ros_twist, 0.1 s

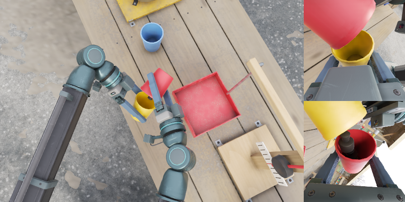R 870 -6 223, 79 56 -24, -9 51 86, 61. L 788 4 144, -28 -77 -57, -87 -5 49, 63. Camera 654 -69 939, 21 8 -97, 34 -94 0

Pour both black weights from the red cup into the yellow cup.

right_twist: {linear: {x: -0.014, y: 0.000, z: 0.012}, angular: {x: -0.29, y: -0.19, z: -0.05}}
right_gripper: {position: 0.054}
left_twist: {linear: {x: 0.000, y: 0.000, z: 0.000}, angular: {x: 0.00, y: 0.00, z: 0.00}}
left_gripper: {position: 0.055}
